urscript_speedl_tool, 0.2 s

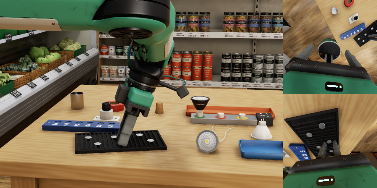R -41 323 938, -33 94 -4, 14 1 -99, 22. L -303 64 1158, 0 100 0, 69 0 -73, 110. Camera 344, 0 23 97, 100 0 0

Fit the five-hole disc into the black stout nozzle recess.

speedl(in_tool([0.000, 0.000, 0.000, 0.00, -0.01, 0.00]), a=5) # right
rq_move(216) # right
speedl(in_tool([0.000, 0.000, 0.000, 0.00, 0.00, 0.00]), a=5) # left
rq_move(0) # left
